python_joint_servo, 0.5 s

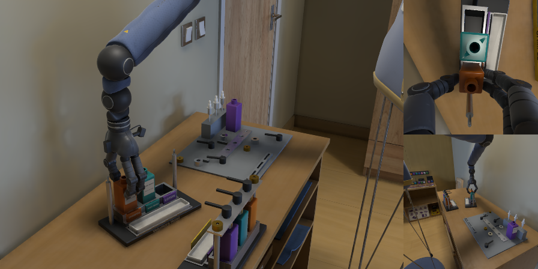R joints 87 19 -114 75 -65 4 17, 861 -85 123, -2 1 -100, -66 75 2, 45, tips 0 -34 176, 15 34 178, -15 34 178. Torso joints 885. Base. Camera 705 1090 841, -5 -90 -43, -100 5 1
arm.servo_j([1.513, 0.328, -1.991, 1.315, -1.136, 0.067, 0.294])
arm.gripper.move(0.045)
arm.move_thumb(0.000, -0.034, 0.176)
arm.move_index(0.015, 0.034, 0.178)
arm.move_middle(-0.015, 0.034, 0.178)
torso.move(0.885)
base.move(0.000, 0.000, 0.000)

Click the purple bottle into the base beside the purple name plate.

arm.servo_j([1.511, 0.326, -1.992, 1.314, -1.135, 0.065, 0.295])
arm.gripper.move(0.063)
arm.move_thumb(0.000, -0.043, 0.177)
arm.move_index(0.015, 0.043, 0.178)
arm.move_middle(-0.015, 0.043, 0.178)
